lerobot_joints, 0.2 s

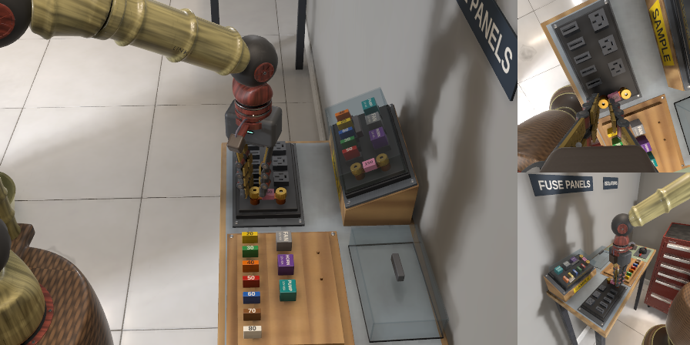R joints -34 -9 45 87 0 56 -43, 448 284 57, 1 0 -100, 98 -22 1, 19. Torso joints 89. Camera 548 -599 906, -8 73 -68, 99 10 0
{"j1.pos": -34.3, "j2.pos": -8.8, "j3.pos": 45.3, "j4.pos": 87.1, "j5.pos": -0.4, "j6.pos": 55.8, "j7.pos": -42.9, "grip.pos": 14, "t1.pos": 89.1}

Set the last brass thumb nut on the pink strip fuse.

{"j1.pos": -34.1, "j2.pos": -8.2, "j3.pos": 44.9, "j4.pos": 87.0, "j5.pos": 0.0, "j6.pos": 56.3, "j7.pos": -15.6, "grip.pos": 0, "t1.pos": 89.1}
